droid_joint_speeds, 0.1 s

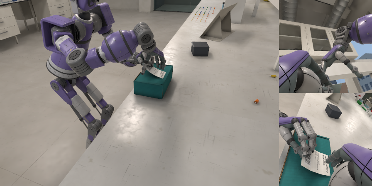R joints 106 41 -56 79 97 -88 -29, 564 -170 1050, -11 -4 -99, 39 91 -8, 96, tips 16 -12 123, 21 106 124, 4 107 125, -12 107 121. L joints 46 17 -42 113 -28 -9 67, 518 -95 1029, 61 -74 -30, -37 8 -93, 0, tips 19 -42 124, 21 -54 125, 5 -49 124, -12 -48 120. Torso joints 413. Base. Camera 831 -994 1479, -31 77 -55, 93 36 -2

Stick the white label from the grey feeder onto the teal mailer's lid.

[-0.19, -0.06, -0.05, 0.16, -0.13, 0.21, 0.11, 0.00, 0.000, 0.000, 0.000, 0.000, 0.000, 0.000, 0.000, 0.000, 0.000, 0.000, 0.000, 0.000, 0.03, 0.07, -0.10, 0.06, 0.12, -0.21, 0.05, 1.00, 0.000, 0.000, 0.000, 0.000, 0.000, 0.000, 0.000, 0.000, 0.000, 0.000, 0.000, 0.000, 0.000, 0.000, 0.000, 0.00]
